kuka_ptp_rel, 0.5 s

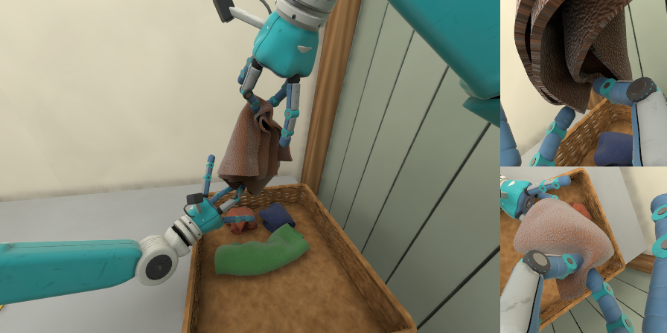R joints 60 8 -36 99 38 -101 118, 479 41 456, 41 34 -85, 65 -76 0, 3, tips 0 -9 121, 76 0 122, 0 7 118, -75 0 122. L joints 27 29 -68 72 65 45 96, 517 101 253, 80 -56 23, -59 -67 45, 28, tips 0 21 123, 97 0 108, 0 -21 123, -91 0 113. Torso joints 671. Base. Head 9 29. Camera 166 14 513, 87 13 -48, 15 -99 0

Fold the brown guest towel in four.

R: GRIP(0.0)
